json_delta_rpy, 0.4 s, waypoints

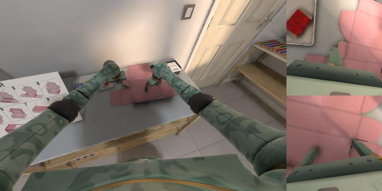R 625 -111 797, 22 14 -96, 53 -85 0, 110. L 655 125 835, 42 -5 -91, 12 -99 11, 0. Base. Camera 139 -4 1356, 58 -5 -81, -8 -100 0

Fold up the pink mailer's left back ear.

{"right": {"position": {"x": -3.3, "y": -0.2, "z": -14.6}, "rotation": {"roll": -0.4, "pitch": 1.4, "yaw": 0.9}}, "left": {"position": {"x": 8.7, "y": -56.6, "z": 6.2}, "rotation": {"roll": -0.7, "pitch": 0.0, "yaw": -0.3}}, "base": {"forward": 0.3, "left": 0.0, "turn_left": -0.1}}
